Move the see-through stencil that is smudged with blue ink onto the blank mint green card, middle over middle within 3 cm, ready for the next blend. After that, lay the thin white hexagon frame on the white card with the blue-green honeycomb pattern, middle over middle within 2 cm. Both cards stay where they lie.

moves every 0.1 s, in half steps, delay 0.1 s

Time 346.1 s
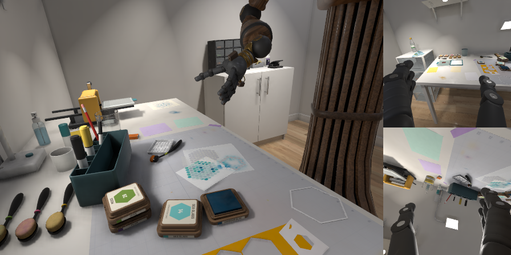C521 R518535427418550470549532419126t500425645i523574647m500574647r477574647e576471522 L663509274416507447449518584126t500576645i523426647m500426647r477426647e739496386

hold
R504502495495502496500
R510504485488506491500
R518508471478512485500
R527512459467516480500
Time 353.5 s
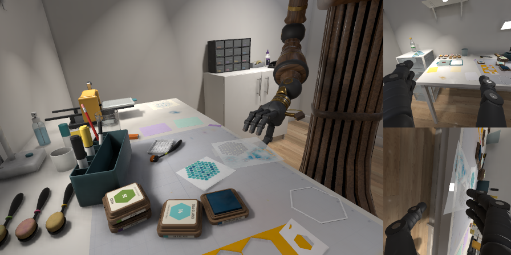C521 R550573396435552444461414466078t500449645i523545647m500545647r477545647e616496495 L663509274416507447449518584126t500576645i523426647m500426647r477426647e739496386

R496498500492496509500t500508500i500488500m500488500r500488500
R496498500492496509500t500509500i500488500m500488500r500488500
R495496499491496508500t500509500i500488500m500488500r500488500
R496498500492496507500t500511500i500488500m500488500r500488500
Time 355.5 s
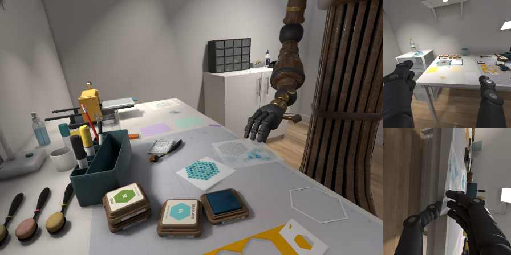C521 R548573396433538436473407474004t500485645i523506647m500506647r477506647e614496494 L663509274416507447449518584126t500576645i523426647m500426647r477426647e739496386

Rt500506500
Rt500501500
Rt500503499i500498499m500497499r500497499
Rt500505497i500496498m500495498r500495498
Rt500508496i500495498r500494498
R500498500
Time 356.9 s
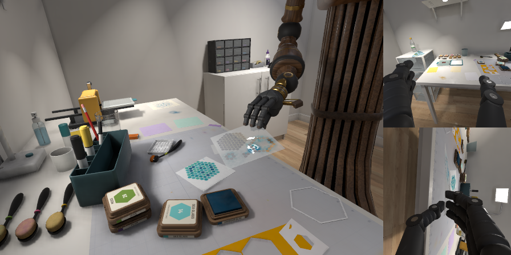C521 R547558394433538436473407474000t500489645i523503646m500503646r477503647e614494499 L663509274416507447449518584126t500576645i523426647m500426647r477426647e739496386

R473424481500502500500
R469424490502504499500
R463428512502510499500
R459436533502514499500
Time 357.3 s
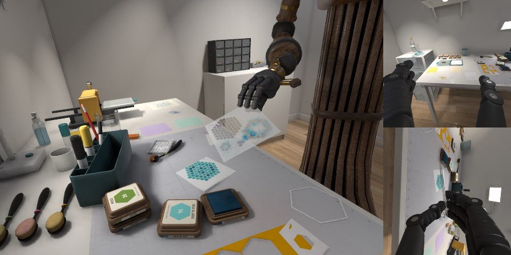C521 R540542391432539437471408474000t500489645i523503646m500503646r477503647e609492503 L663509274416507447449518584126t500576645i523426647m500426647r477426647e739496386

R455450554502518496500
R451464572504524495500
R446476582504528495500
R443486586504528495500
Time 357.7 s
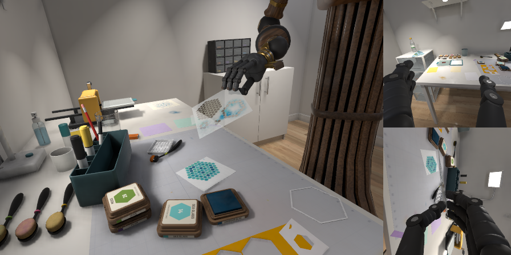C521 R530532404425542449465409477000t500489645i523503646m500503646r477503647e596485513 L663509274416507447449518584126t500576645i523426647m500426647r477426647e739496386

R443490586502528496500
R443492589501528495500
R443494589503528494500
R443496589503530494500
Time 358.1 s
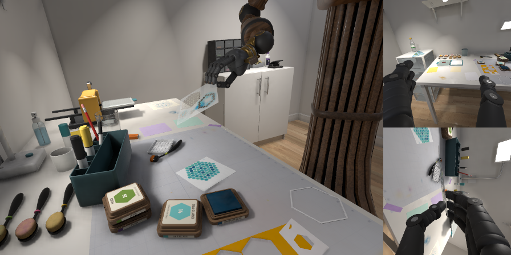C521 R518530424419547466456412482000t500489645i523503646m500503646r477503647e575471522 L663509274416507447449518584126t500576645i523426647m500426647r477426647e739496386

R443502586501530495500
R446510579502526496500
R456520567502522496500
R467528556501518497500
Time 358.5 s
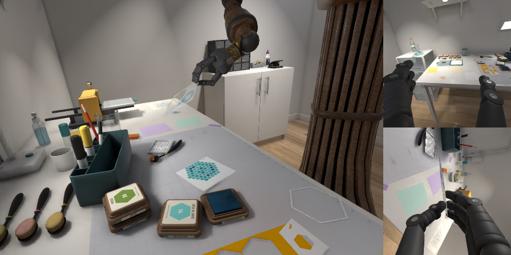C521 R506531442416551483450414490000t500489645i523503646m500503646r477503647e555452522 L663509274416507447449518584126t500576645i523426647m500426647r477426647e739496386

R483536542499514498500
R502544531500508500500 L501498502
R522548518500504504500
R534552511500502507500
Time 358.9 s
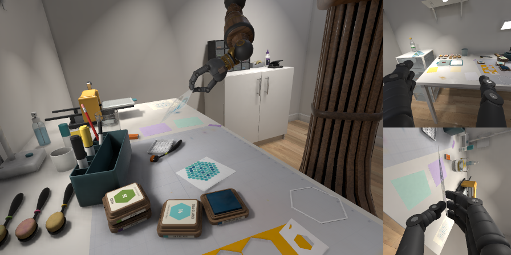C521 R504540451415552490449414494000t500489645i523503646m500503646r477503647e558455523 L663509274416507447449518584126t500576645i523426647m500426647r477426647e739496386

R537552509500500507500
R536552507499500505500
R531550505499500505500
R524548505499498505500
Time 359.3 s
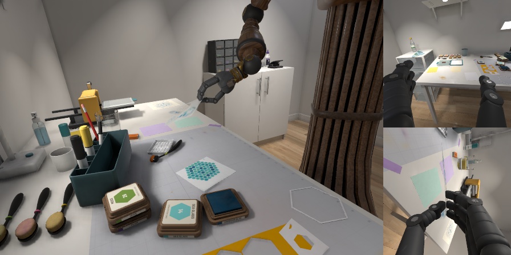C521 R512552452412547491453412495000t500489645i523503646m500503646r477503647e580471523 L663509274416507447449518584126t500576645i523426647m500426647r477426647e739496386

R518542503500498504500
R515536503
R510528501499500503500
R505520501
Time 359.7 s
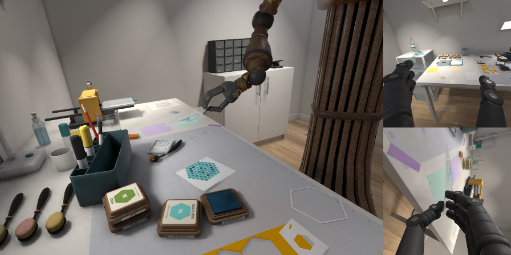C521 R515560453411544490456410495000t500489645i523503646m500503646r477503647e591478520 L663509274416507447449518584126t500576645i523426647m500426647r477426647e739496386

R503510501
hold
hold
Ri500496499
R500502500501500495500t500503498i500498499m500498499r500498499
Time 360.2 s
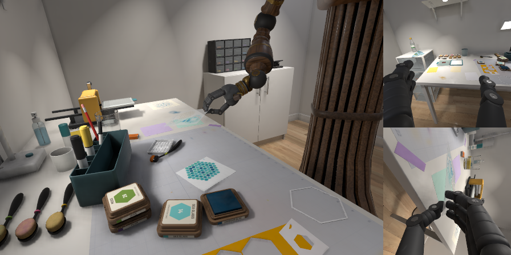C521 R516563453411544490457410495000t500489645i523503646m500503646r477503647e593480518 L663509274416507447449518584126t500576645i523426647m500426647r477426647e739496386

R500504500502500487500t500499500i500500499m500501500r500501500
R498506501502500483500t500499500i500502500m500502500r500502500
R498506501502500480500t500498500i500503500m500503500r500503500
R496506500503500477500t500497500i500504500m500504500r500504500
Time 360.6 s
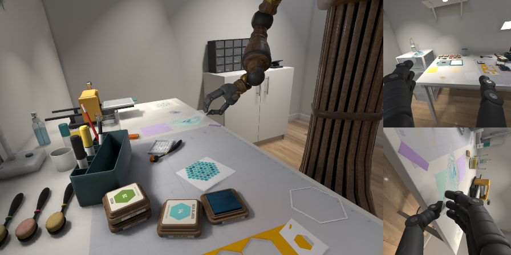C521 R516564453415552491448415494000t500487645i523505646m500505646r477504647e590479519 L663509274416507447449518584126t500576645i523426647m500426647r477426647e739496386

R496504500503500473500t500491500i500512500m500512500r500512500
R496502500502500471500t500483500i500518501m500514500r500517500
R496500500504500470500t500482500i500515500m500518500r500522500
R497500499504500470500t500488499i500516500m500517500
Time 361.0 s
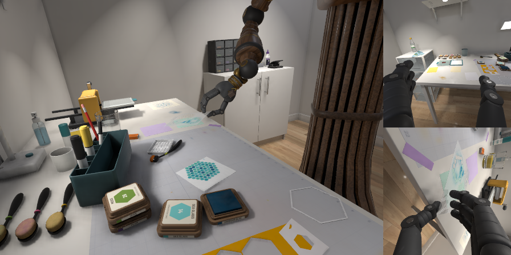C521 R515565453427568492432427493021t500477645i523517647m500516646r477517647e580473522 L663509274416507447449518584126t500576645i523426647m500426647r477426647e739496386

R500500500505500469500
R505500501504500470500t500498500
R510500501503500473500t500499500
R514500501501502478500
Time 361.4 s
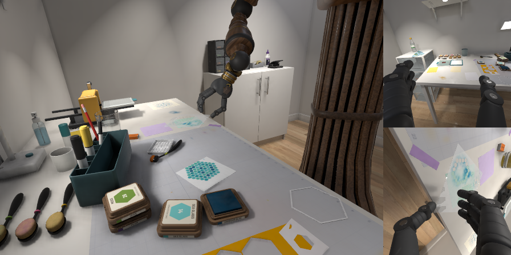C521 R516565453444583494418444491043t500468645i523529646m500530646r477530647e566464522 L663509274416507447449518584126t500576645i523426647m500426647r477426647e739496386

R520498502501502486500
R523496503500500493500
R523490503
R525476504500500504500
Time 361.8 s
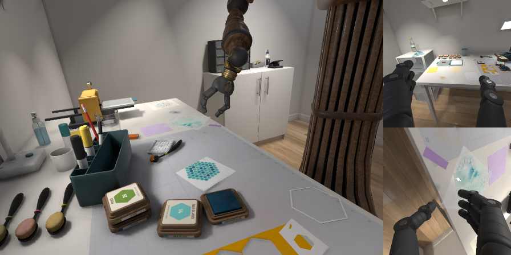C521 R521565453452588494413452491044t500468645i523530646m500530646r477530647e561460522 L663509274416507447449518584126t500576645i523426647m500426647r477426647e739496386

R525460504501500509500
R524450502499500510500
R522450501498500513500
R513468502
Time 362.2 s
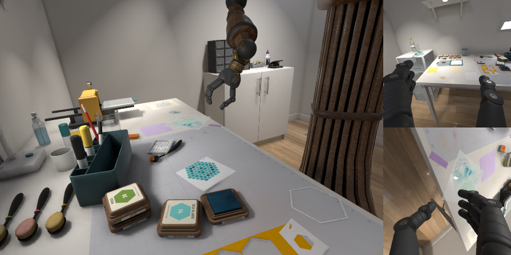C521 R526556454447584494416446491044t500468645i523530646m500530646r477530647e560454524 L663509274416507447449518584126t500576645i523426647m500426647r477426647e739496386

hold
hold
hold
R506504483501496502500t500496500i500505500m500504500r500505500
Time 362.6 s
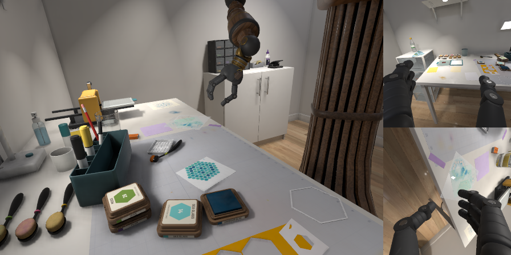C521 R527553454445583494417444491044t500468645i523530646m500530646r477530647e559452525 L663509274416507447449518584126t500576645i523426647m500426647r477426647e739496386

R513508462499490503500t500487500i500513500m500513500r500513500
R521512440498484504500t500479500i500521500m500521500r500521500
R527516422499480505500t500475500i500524500m500526500r500525500
R530520409499478505500t500470500i500523500m500526500r500528500
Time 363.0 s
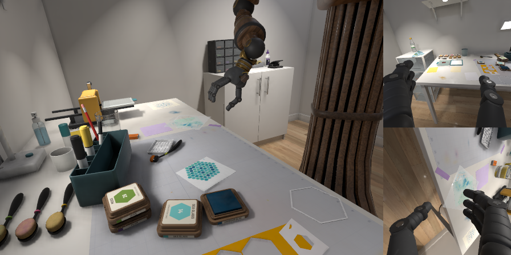C521 R530556444444582489420442484071t500456645i523544647m500544647r477544647e569462525 L663509274416507447449518584126t500576645i523426647m500426647r477426647e739496386

R532520403499474505500t500475500i500520500m500523500r500518500
R532520403499474505500t500485500r500511500
R530520404497474506500t500492499i500509499r500507499
R532522403497474506500t500495499i500505500
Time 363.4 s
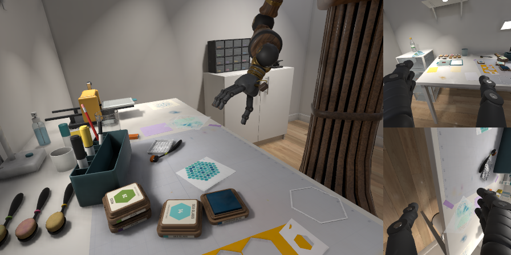C521 R537560423443579477427439470123t500430646i523567647m500571647r477567647e590482515 L663509274416507447449518584126t500576645i523426647m500426647r477426647e739496386

R531522401496474505500
R532522399496474505500t500498500
R533522400496474505500
R533522400496474505500t500501500
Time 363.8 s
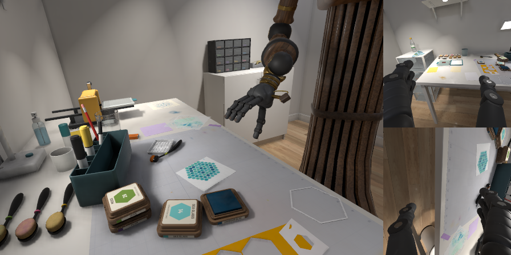C521 R544565400445576464437435458126t500426645i523571647m500572647r477571647e604494499 L663509274416507447449518584126t500576645i523426647m500426647r477426647e739496386

R531522401496474505500
R531522401495474503500
R532522403495474503500
R529520407495474503500
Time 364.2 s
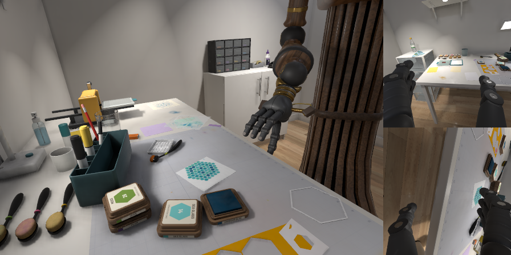C521 R551570377451573452449431449126t500427645i523571647m500572647r477571647e611500483 L663509274416507447449518584126t500576645i523426647m500426647r477426647e739496386

R529518410495476503500
R527518411495476503500
R527520411497476502500
R527520415497478502500
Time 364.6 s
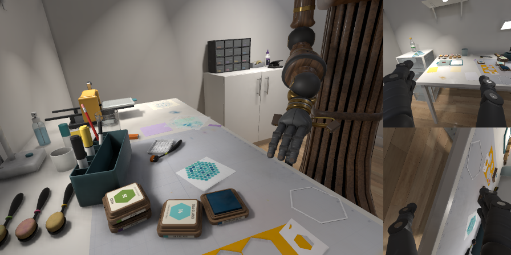C521 R557575357459569441461428443126t500427645i523571647m500572647r477571647e612503467 L663509274416507447449518584126t500576645i523426647m500426647r477426647e739496386

R525516423496480500500
R519512441496484500500
R512508461497488502500
R507504480
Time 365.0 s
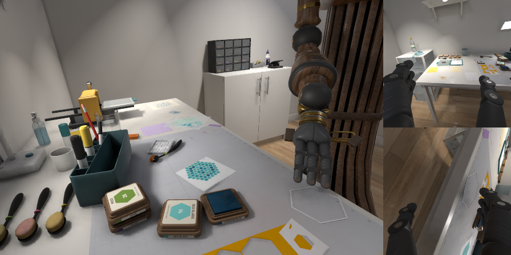C521 R562578341466567434470426440126t500427645i523571647m500572647r477571647e610503453 L663509274416507447449518584126t500576645i523426647m500426647r477426647e739496386

hold
hold
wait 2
R498508501
R499518503
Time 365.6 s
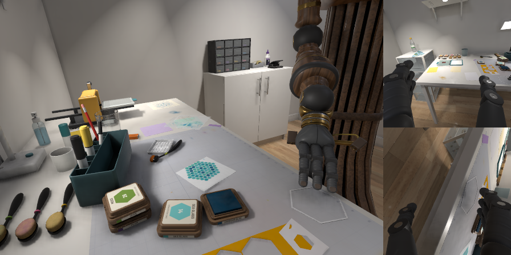C521 R563578339467567433471426440126t500427645i523571647m500572647r477571647e610503451 L663509274416507447449518584126t500576645i523426647m500426647r477426647e739496386

R501522502499500498500
R501524502
R502518503
R504510507
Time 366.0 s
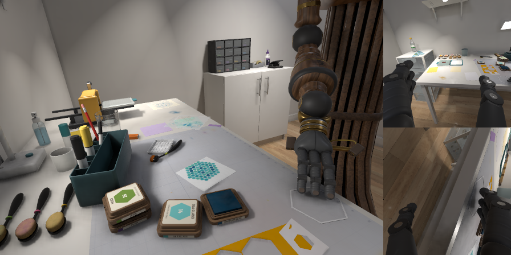C521 R563583340468567433470426440126t500427645i523571647m500572647r477571647e608503449 L663509274416507447449518584126t500576645i523426647m500426647r477426647e739496386

R508504518
R514502529i500499500m500499500
R516502532
R516502532m500498500
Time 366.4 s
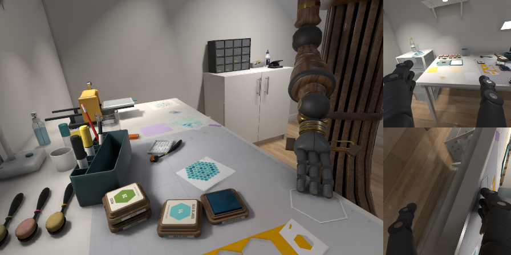C521 R564584343468567433471425440126t500427645i523573646m500573646r477572646e610503452 L663509274416507447449518584126t500576645i523426647m500426647r477426647e739496386

R515502533i500498500r500498501
R516502535
R517500534m500497501
R517500534i500498501r500497501
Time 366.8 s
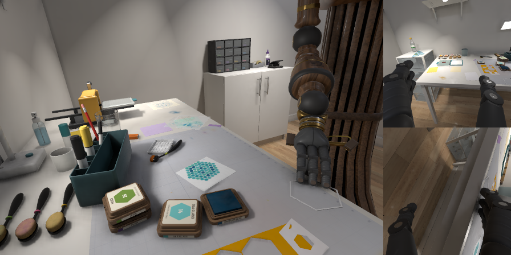C521 R568584350468567433471425440126t500428645i523572646m500572646r477573646e613503459 L663509274416507447449518584126t500576645i523426647m500426647r477426647e739496386

R512502528i500499501
R508502518
R503500510i500501500m500497501r500497501
Rr500496502
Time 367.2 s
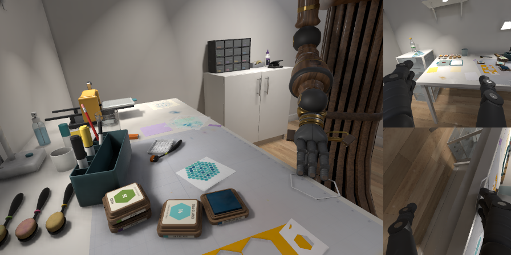C521 R571584356468567433471425440126t500428645i523571647m500572646r477572646e616503464 L663509274416507447449518584126t500576645i523426647m500426647r477426647e739496386

hold
hold
Rt500501500i500503500m500500502r500503500
R500502500t500515505m500497502r500505499
Rt500522506m500497502r500506498
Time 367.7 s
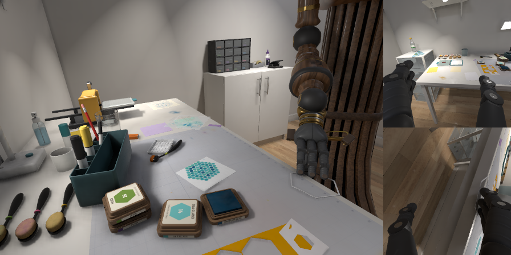C521 R571584356468567433471425440125t500428645i523573647m500571647r477574647e616503465 L663509274416507447449518584126t500576645i523426647m500426647r477426647e739496386

Rt500522506m500500501r500502499
Rt500523504m500502500r500499500
Rt500523502m500504499r500497501
Rt500523501m500505498
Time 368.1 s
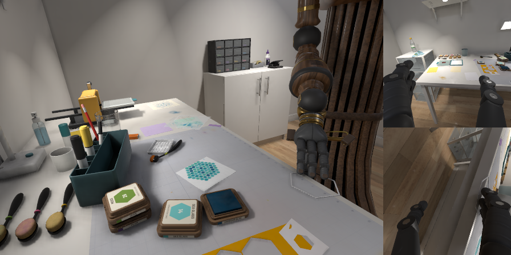C521 R571585356468567433471425440103t500452651i523574647m500573648r477576646e616503465 L663509274416507447449518584126t500576645i523426647m500426647r477426647e739496386

Rt500523499m500505497
Rt500523498m500503498r500499500
Rt500523496m500499500
Rt500523494m500497501r500498500
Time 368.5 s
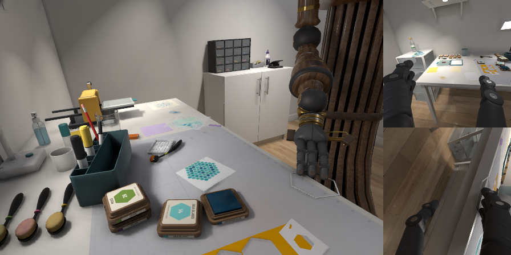C521 R571585356468567433470426440082t500477651i523574647m500577645r477575646e616503465 L663509274416507447449518584126t500576645i523426647m500426647r477426647e739496386

Rt500522493
Rt500518493
R499498494498500501500t500513493
R498498485495500503500t500510493r500499501
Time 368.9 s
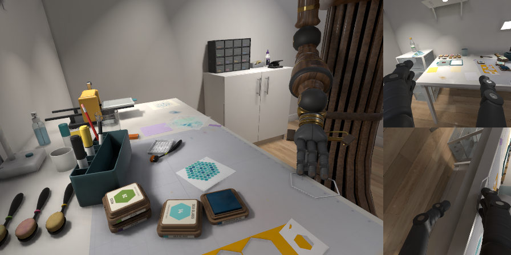C521 R571585356468567433471425440057t500500645i523574647m500574646r477574646e616503465 L663509274416507447449518584126t500576645i523426647m500426647r477426647e739496386

R497498471490500506500t500508493r500500501
R495496459488500507500t500507492
R494496450490500503500t500507491
R496494449492500502500t500506491
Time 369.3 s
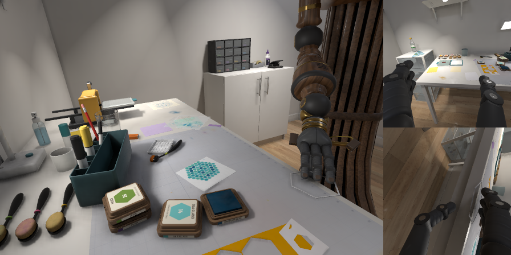C521 R570584349465560428474420446047t500509637i523574647m500574646r477574647e615503460 L663509274416507447449518584126t500576645i523426647m500426647r477426647e739496386

R495490459t500506491
R496484472498500501500t500504493
R499476487
R500470496
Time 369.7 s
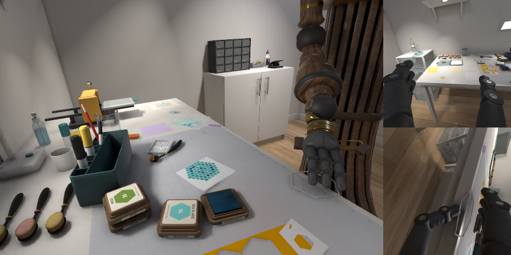C521 R568581341464558427475418448041t500515627i523574647m500574646r477574647e614503453 L663509274416507447449518584126t500576645i523426647m500426647r477426647e739496386

R498464497
R495460496
R492454491
R488450486
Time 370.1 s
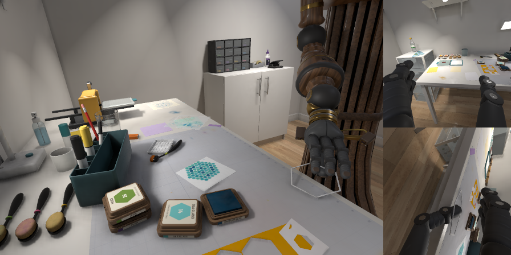C521 R568573340464558427475418448040t500516626i523574647m500574646r477573647e616503455 L663509274416507447449518584126t500576645i523426647m500426647r477426647e739496386

R482448480
R476448475
R468448472
R463448475498502501500
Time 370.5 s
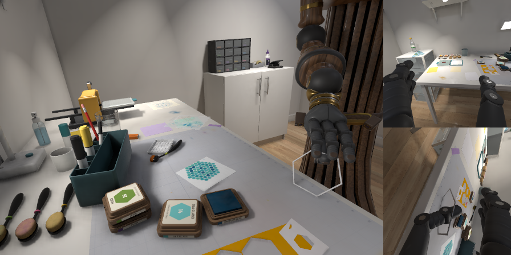C521 R563562335464558427474418448040t500516625i523574647m500574646r477573647e615503454 L663509274416507447449518584126t500576645i523426647m500426647r477426647e739496386

R453448486498504501500
R441448494498506501500
R434454501498508501500
R428464507498510501500
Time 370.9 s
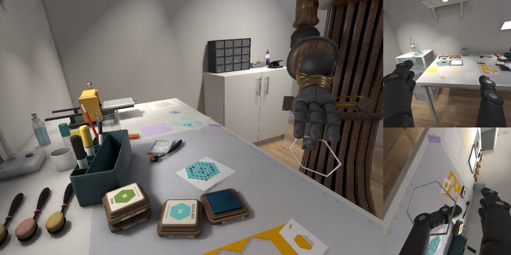C521 R552550332462557427473418450040t500516625i523574647m500574646r477573647e608503453 L663509274416507447449518584126t500576645i523426647m500426647r477426647e739496386

R419476507497512502500
R414488508497512502500
R410496508497512502500
R407498507497512502500
